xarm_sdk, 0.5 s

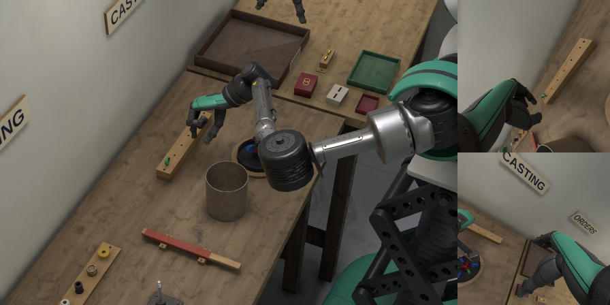R 494 -54 1167, 0 0 -100, 100 0 0, 96, tips 15 -12 123, 21 106 124, 4 106 125, -13 107 122, -28 104 102. L 555 214 937, 2 44 -90, -100 -1 -3, 10, tips 15 -29 125, 15 -64 126, 6 -44 74, -10 -40 66, -21 -39 60. Camera -174 1348 2227, 35 -61 -71, -86 -51 2
right.set_servo_cartesian([494.1, -54.2, 1166.7, 179.8, -0.1, 90.0])
right.set_gripper_position(850)
right.move_thumb(14.9, -12.0, 123.1)
right.move_index(21.1, 105.6, 124.2)
right.move_middle(3.9, 106.3, 125.3)
right.move_ring(-12.6, 106.7, 121.6)
right.move_little(-28.2, 104.4, 102.2)
left.set_servo_cartesian([555.2, 214.3, 937.3, -178.3, 26.3, -88.5])
left.set_gripper_position(90)
left.move_thumb(14.8, -28.9, 124.6)
left.move_index(15.2, -64.3, 125.9)
left.move_middle(6.2, -43.9, 74.1)
left.move_ring(-9.6, -40.0, 66.1)
left.move_little(-21.5, -39.4, 59.5)

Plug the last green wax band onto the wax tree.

right.set_servo_cartesian([493.8, -54.2, 1166.5, 179.8, -0.1, 90.0])
left.set_servo_cartesian([624.1, 258.3, 883.1, -180.4, 19.5, -82.6])
left.set_gripper_position(91)
left.move_thumb(14.8, -28.6, 124.5)
left.move_index(14.9, -64.7, 125.9)
left.move_middle(6.2, -43.9, 73.6)
left.move_ring(-9.7, -40.0, 66.2)
left.move_little(-21.5, -39.7, 58.9)
